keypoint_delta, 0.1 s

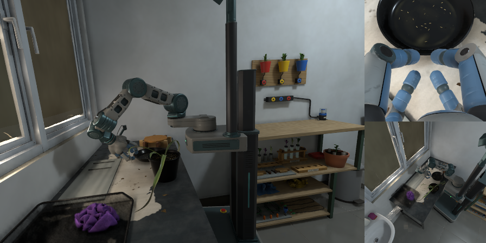R -308 355 991, 42 71 57, 27 50 -82, 30, tips 0 -24 157, 24 0 157, 0 24 157, -24 0 157. Base. Camera 424, -1 18 98, 100 5 0

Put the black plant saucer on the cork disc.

R511518515498498503501502496t500499500i500500500m500501500r500500500 B500500500
